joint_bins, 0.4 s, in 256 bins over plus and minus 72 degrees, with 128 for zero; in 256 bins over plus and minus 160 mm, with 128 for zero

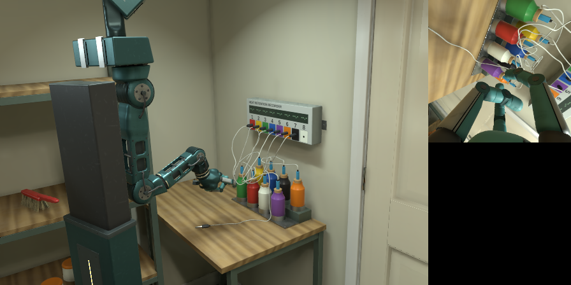R joints 13 -10 122 1 -91 9, 467 -101 181, 83 -28 -49, 43 -23 87, 30, tips 0 29 107, 18 10 152, -17 10 152. Torso joints 796. Base. Camera -727 -948 755, 77 59 -25, 60 -80 -5

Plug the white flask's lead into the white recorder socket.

108 126 118 128 115 163 52 128 128 128 128 128 128 128 128 128 128 128 128 128
